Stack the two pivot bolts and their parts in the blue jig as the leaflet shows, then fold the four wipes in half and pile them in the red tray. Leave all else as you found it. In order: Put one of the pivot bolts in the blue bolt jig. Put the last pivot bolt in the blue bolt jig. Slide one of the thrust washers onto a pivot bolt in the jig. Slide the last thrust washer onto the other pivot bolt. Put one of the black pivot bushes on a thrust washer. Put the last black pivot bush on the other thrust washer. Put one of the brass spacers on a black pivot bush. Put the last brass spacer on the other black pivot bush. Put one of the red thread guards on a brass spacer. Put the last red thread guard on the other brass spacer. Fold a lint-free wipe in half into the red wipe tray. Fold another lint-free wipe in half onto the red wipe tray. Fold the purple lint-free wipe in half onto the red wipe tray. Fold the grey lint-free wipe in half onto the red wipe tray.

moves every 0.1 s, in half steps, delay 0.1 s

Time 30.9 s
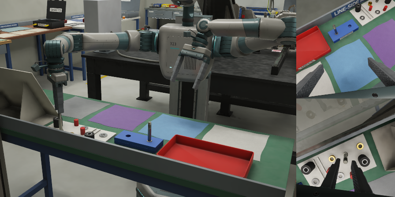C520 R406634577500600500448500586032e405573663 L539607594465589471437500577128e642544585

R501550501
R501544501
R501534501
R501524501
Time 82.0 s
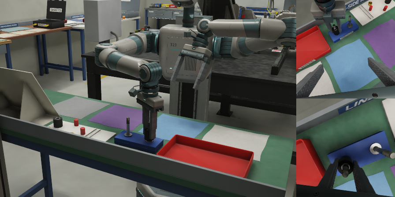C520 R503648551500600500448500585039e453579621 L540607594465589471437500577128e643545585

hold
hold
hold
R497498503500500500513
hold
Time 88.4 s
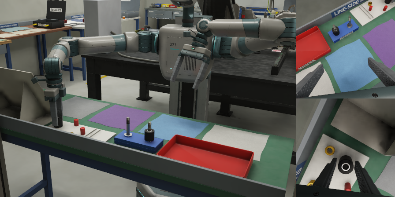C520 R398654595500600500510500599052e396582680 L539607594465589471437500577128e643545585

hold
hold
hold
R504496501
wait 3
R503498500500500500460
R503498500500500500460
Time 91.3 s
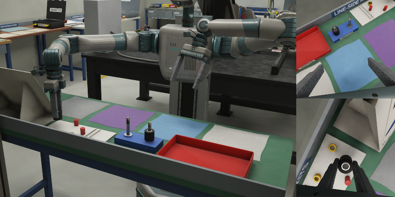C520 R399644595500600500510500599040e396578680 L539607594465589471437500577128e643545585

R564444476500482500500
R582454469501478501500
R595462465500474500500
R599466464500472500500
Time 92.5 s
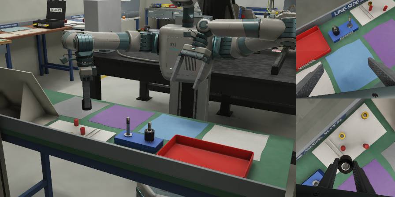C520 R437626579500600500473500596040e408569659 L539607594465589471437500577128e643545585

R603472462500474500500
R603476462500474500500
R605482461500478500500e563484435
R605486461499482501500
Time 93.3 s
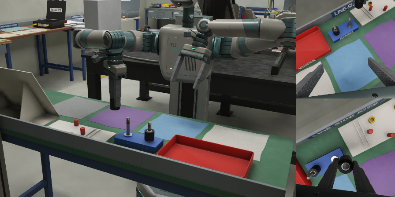C520 R469621567500600500452500588039e426565640 L539607594465589471437500577128e643545585

R561506479
R543514486500496500500
R524520493
R510522499
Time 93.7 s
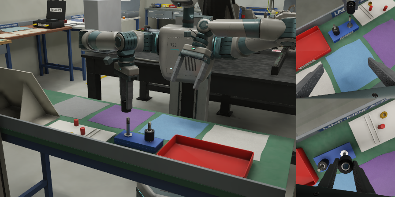C520 R480622563500600500449500586039e433565634 L539607594465589471437500577128e643545585

R503518500
R501514501
hold
R500504503
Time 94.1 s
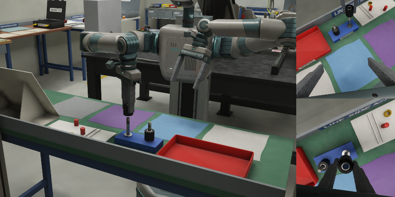C520 R481625562500600500448500586039e434567633 L539607594465589471437500577128e643545585

hold
hold
hold
hold
hold
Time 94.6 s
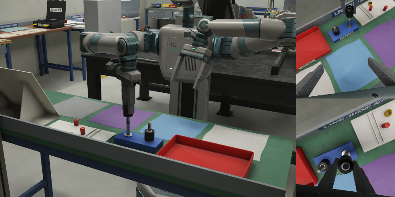C520 R481626562500600500448500586039e434567633 L539607594465589471437500577128e643545585

hold
R499498504
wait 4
R500500503
R500506503
R500510503
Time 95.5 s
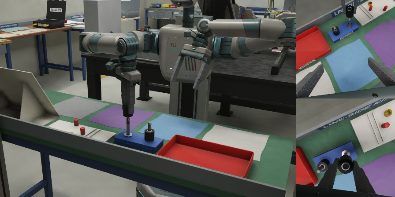C520 R481626562500600500448500586039e433568633 L539607594465589471437500577128e643545585

R499512504
R500512503
R500512503
R500510503
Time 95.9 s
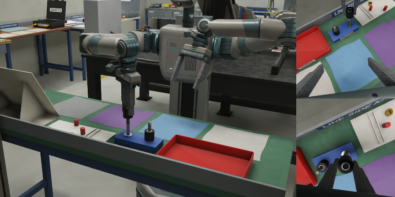C520 R481628563500600500448500586039e433569633 L539607594465589471437500577128e643545585

R499512501
R499514501
R499520501
R500526503
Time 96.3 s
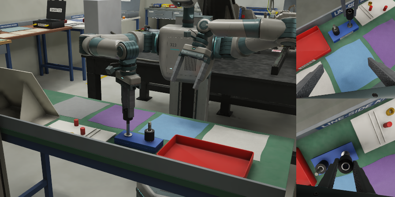C520 R481630563500600500448500586039e433570633 L539607594465589471437500577128e643545585

R500534503
R500540503
R500544503
R500546503
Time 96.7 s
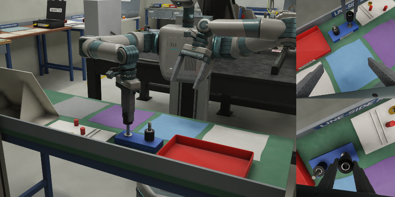C520 R481635562500600500448500586039e433573633 L539607594465589471437500577128e643545585

R500546503
R500542503
R500532503
R500524503
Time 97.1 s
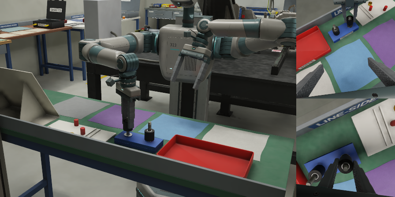C520 R481643563500600500448500586039e432577633 L539607594465589471437500577128e643545585

R500516503
R500510503
R499506501
R499504501
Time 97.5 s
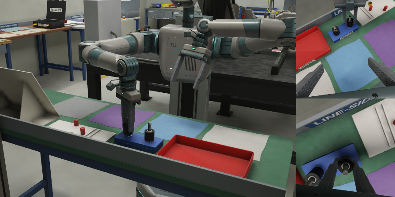C520 R481646563500600500448500586039e432579633 L539607594465589471437500577128e643545585

hold
R501500501
hold
hold
R500498503
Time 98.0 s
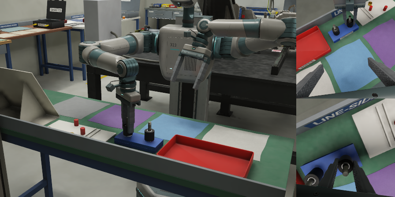C520 R481647562500600500448500586039e432580633 L539607594465589471437500577128e643545585

R500498503500500500510
hold
hold
hold
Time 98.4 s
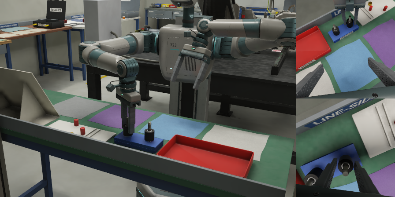C520 R481647563500600500448500586049e432580633 L539607594465589471437500577128e643545585

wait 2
R500490503
R500482503
R500462503
R500446503
R500424503
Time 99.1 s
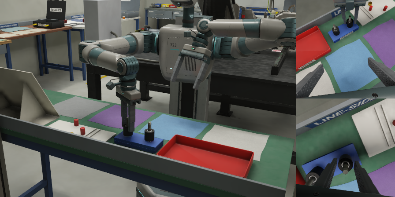C520 R481644563500600500448500586049e432578633 L539607594465589471437500577128e643545585

R497412503
R483412503
R463422505
R433446510
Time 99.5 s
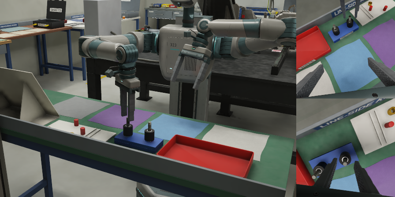C520 R479632563500600500448500586049e432572633 L539607594465589471437500577128e643545585

R408468512
R390490514e452496542
R381502516
R378514516
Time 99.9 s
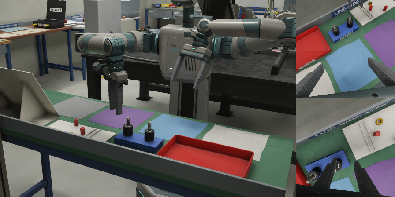C520 R466627564500600500448500586049e427569638 L539607594465589471437500577128e643545585

R381522516
R380526515
R380528515
R380528515
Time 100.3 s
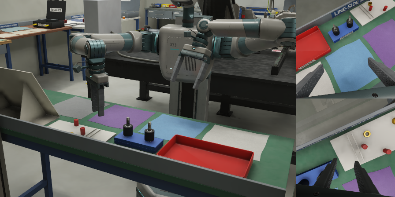C520 R447630566500600500448500586049e419571645 L539607594465589471437500577128e643545585

R381530516
R384532516
R392536516
R414548512
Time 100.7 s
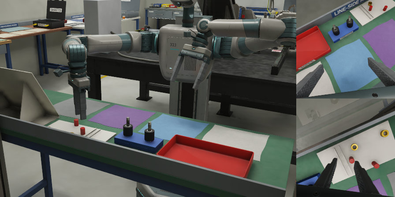C520 R428635568501600500448500586049e413574651 L539607594465589471437500577128e643545585

R439560510
R466568505
R484566504
R494554503
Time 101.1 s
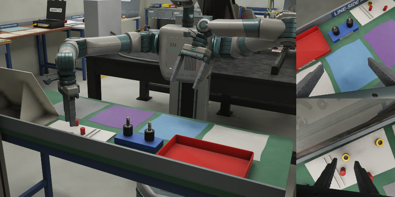C520 R419645569500600500448500586049e411578654 L539607594465589471437500577128e643545585

R499538501499500501500
R501522501
hold
hold
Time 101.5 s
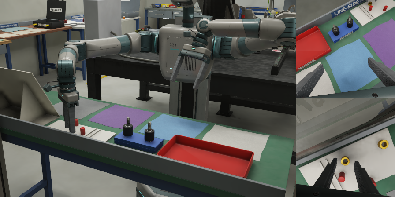C520 R418651569500600500448500586049e411582655 L539607594465589471437500577128e643545585

hold
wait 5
R503504500500500500490
R503512500
R503522500
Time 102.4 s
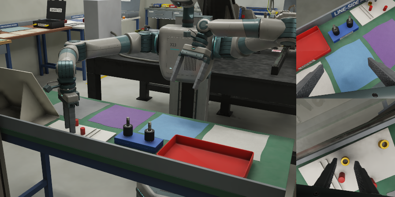C520 R418651569500600500448500586040e410582655 L539607594465589471437500577128e643545585

R501526501
R503528503
R503526503
hold
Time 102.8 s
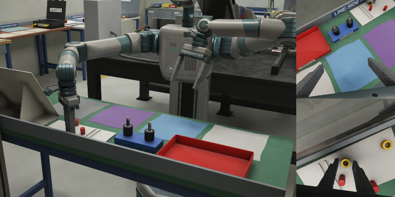C520 R418655569500600500448500585039e411584654 L539607594465589471437500577128e643545585

hold
hold
hold
R501498501500500500461
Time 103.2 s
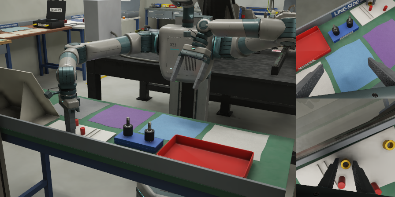C520 R419658569500600500448500586039e411585654 L539607594465589471437500577128e643545585

hold
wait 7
R501496501
R501494501
R501490501
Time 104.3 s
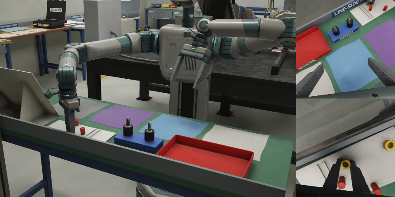C520 R419658569500600500448500586027e411585654 L539607594465589471437500577128e643545585

R501486501
R501484501
R501478501
R501472501
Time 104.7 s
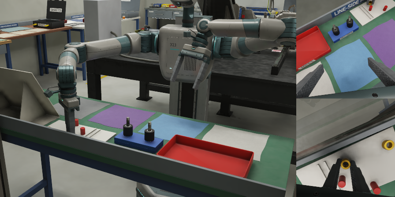C520 R419656569500600500448500586027e411585654 L539607594465589471437500577128e643545585

R501462504
R503452503
R506442503
R511434500e507464490 Le499504499
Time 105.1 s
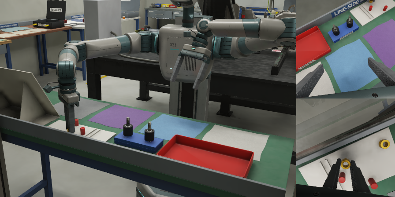C520 R419651569500600500448500586027e411583654 L539607594465589471437500577128e643545585

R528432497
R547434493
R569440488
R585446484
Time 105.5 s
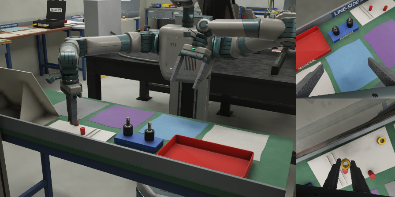C520 R423641568500600500448500586027e411577654 L539607594465589471437500577128e643545585

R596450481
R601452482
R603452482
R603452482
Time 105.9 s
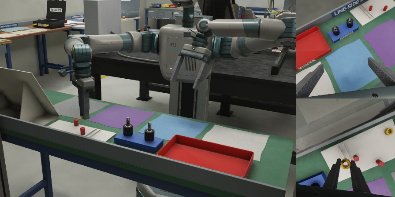C520 R437633565500600500448500586027e416573649 L539607594465589471437500577128e643545585

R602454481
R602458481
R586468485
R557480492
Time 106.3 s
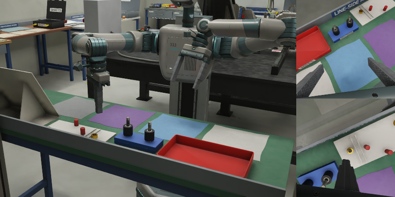C520 R453627562500600500448500586000e422569642 L539607594465589471437500577128e643545585

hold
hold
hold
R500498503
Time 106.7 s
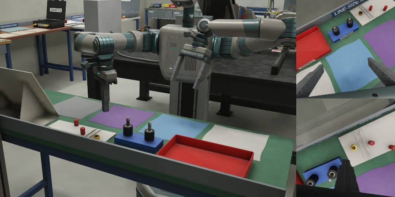C520 R458625561500600500448500586000e425568639 L539607594465589471437500577128e643545585

R500498503500500500538
R499500504500502500500
R497504503500504500500
R493510504500510500500
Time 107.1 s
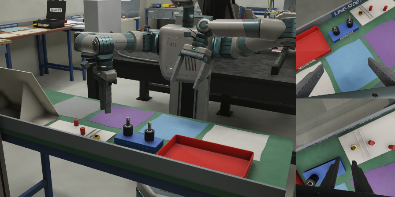C520 R458625561500600500449500586038e425568639 L539607594465589471437500577128e643545585

R489514506500516500500
R484520507500522500500
R480526508500528500500
R477530508500530500500
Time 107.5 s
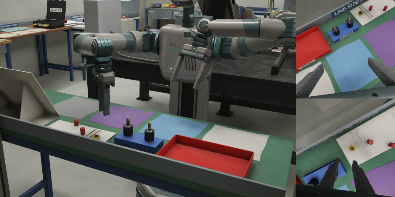C520 R456628562500600500456500590038e425569640 L539607594465589471437500577128e643545585

R477530508500532500500
R477532508500532500500
R479532510500534500500
R479532510499534501500
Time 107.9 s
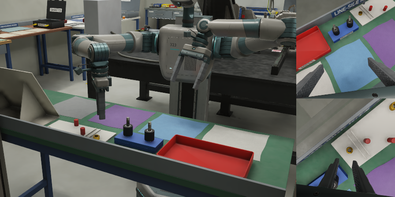C520 R452633563500600500472500596038e422572642 L539607594465589471437500577128e643545585

R477532508499534501500
R477532508499534501500
R477534508500532500500
R483540508500526500500
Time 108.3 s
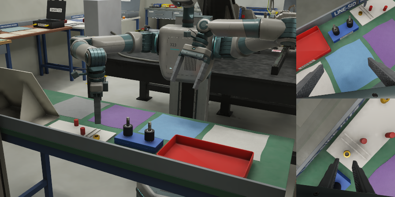C520 R449638564500600500490500599038e420575644 L539607594465589471437500577128e643545585

R487550507499520499500
R491556506
R496558504
R497550503500502500500
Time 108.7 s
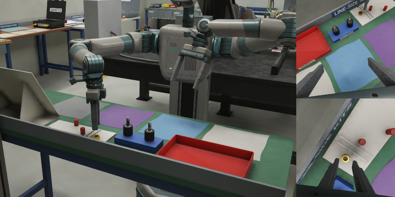C520 R447646564500600500501500600038e419579645 L539607594465589471437500577128e643545585

R501538501
R501524501
hold
hold
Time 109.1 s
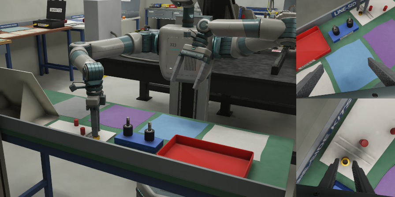C520 R447652564500600500501500600038e418582645 L539607594465589471437500577128e643545585

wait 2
R501504501
R501512501
R501518501
R501522501
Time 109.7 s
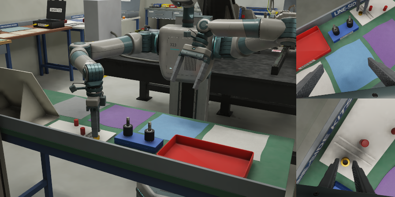C520 R447653564500600500501500600038e419583645 L539607594465589471437500577128e643545585

R501524501
R501522501
R501514501
R501506501
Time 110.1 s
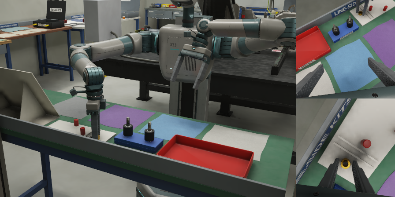C520 R447657564500600500501500600038e419585645 L539607594465589471437500577128e643545585

hold
hold
hold
R500498503500500500462
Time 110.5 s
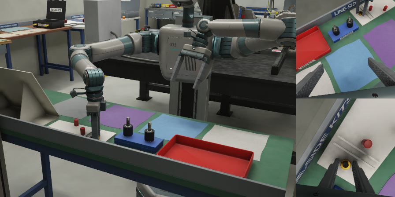C520 R447658564500600500501500600038e419586645 L539607594465589471437500577128e643545585

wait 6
R501498501
hold
hold
hold
R501496501
R501494501
R501490501
R500486503
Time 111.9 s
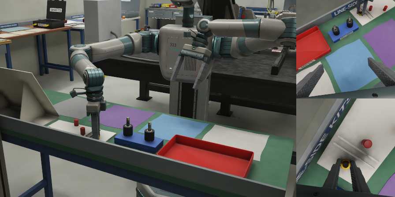C520 R447658564500600500501500600027e419586645 L539607594465589471437500577128e643545585

R500484503
R500478503
R501474501
R501464501
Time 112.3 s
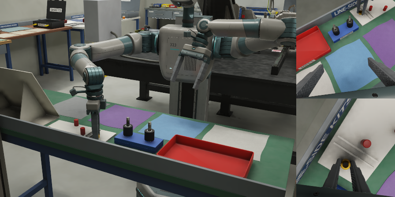C520 R447656564500600500501500600027e419585645 L539607594465589471437500577128e643545585

R501458501
R503448503
R506440503
R513432501500498500500
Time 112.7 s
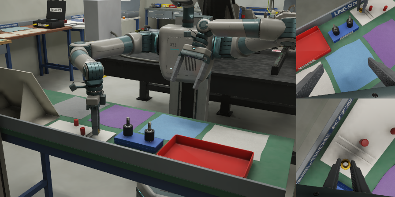C520 R447651564500600500501500600027e419582645 L539607594465589471437500577128e643545585

R521428499500494500500
R534426495500486500500
R544428493500480500500
R554430492500478500500
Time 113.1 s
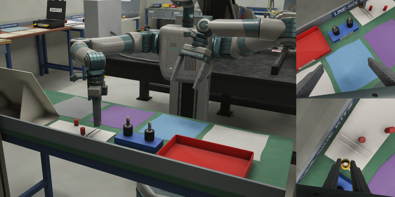C520 R449640564500600500498500600027e420577644 L539607594465589471437500577128e643545585

R559434489500476500500
R565442489500476500500
R568452486500476500500
R575466485500478500500
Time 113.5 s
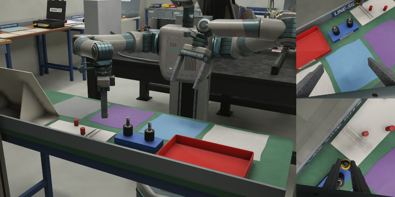C520 R458630562500600500486500599027e424571640 L539607594465589471437500577128e643545585

R579478483500478500500
R582488484500478500500e554488458
R586492482500478500500
R586496482500478500500
